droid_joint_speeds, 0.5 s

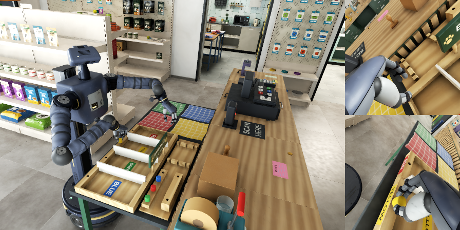R joints 60 46 -73 135 75 -64 -8, 317 -43 70, 2 0 -100, -3 100 0, 17, tips 16 28 124, 23 58 125, 5 62 125, -10 43 56, -22 42 51. L joints 80 42 -70 106 57 -83 53, 583 149 178, -1 0 -100, -99 12 1, 30, tips 15 -24 125, 24 -69 126, 6 -69 126, -10 -40 66, -21 -39 60. Torso joints 633. Base. Camera 1057 -1026 929, -31 82 -49, 92 39 5

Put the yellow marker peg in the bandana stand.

[-0.03, 0.00, -0.02, -0.02, -0.04, 0.02, -0.03, 0.98, -0.002, 0.000, 0.000, 0.000, 0.000, 0.000, 0.000, 0.000, 0.000, 0.000, 0.000, 0.000, 0.000, 0.000, 0.000, 0.00, 0.00, 0.00, -0.01, 0.00, 0.00, 0.00, 0.69, 0.000, 0.000, 0.000, 0.000, 0.000, 0.000, 0.000, 0.000, 0.000, 0.000, 0.000, 0.000, 0.000, 0.000, 0.000, 0.000, 0.000, 0.000, 0.000]
